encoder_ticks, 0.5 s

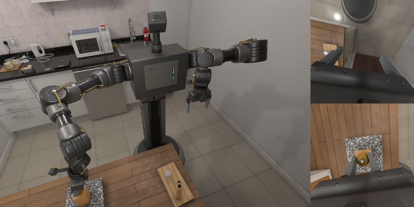R joints 106 52 -123 84 -79 -7 23, 537 -560 160, 4 -34 -94, -99 -13 0, 34. L joints 115 21 -89 136 -80 23 -153, 365 131 292, 0 0 -100, 0 100 0, 110. Torso joints 781. Base. Camera 955 -294 899, -74 22 -63, 31 95 -4
3255,2643,646,3004,1154,1972,2311,34,3351,2288,1034,3591,1139,2307,305,110,781,0,0,2048

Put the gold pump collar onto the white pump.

3250,2535,551,2838,1125,2148,2621,45,3351,2287,1034,3592,1140,2307,307,110,781,0,0,2048
